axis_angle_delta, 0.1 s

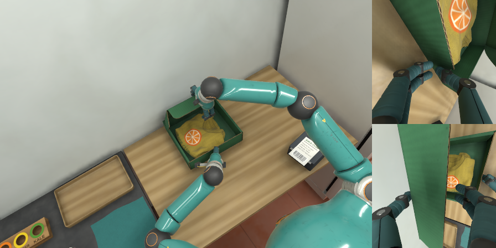R 675 -6 274, 47 -1 -88, -88 3 -47, 85, tips 0 -51 146, 12 50 147, -12 51 147. L 553 14 44, 56 -43 -71, 56 -44 71, 4, tips 0 11 145, 12 -10 146, -12 -10 147. Base. Camera 53 297 1189, 52 -19 -83, -53 -83 -15

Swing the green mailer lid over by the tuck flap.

right position: 0.5 0.0 0.1; rotation: 0.37 -0.70 0.62 0.4; gripper: 8.5; thumb: 0.0 0.0 0.0; index: 0.0 0.0 0.0; middle: 0.0 0.0 0.0
left position: 0.6 -0.1 0.0; gripper: 0.5; thumb: 0.0 0.0 0.1; index: 0.0 0.0 0.0; middle: 0.0 0.0 0.0
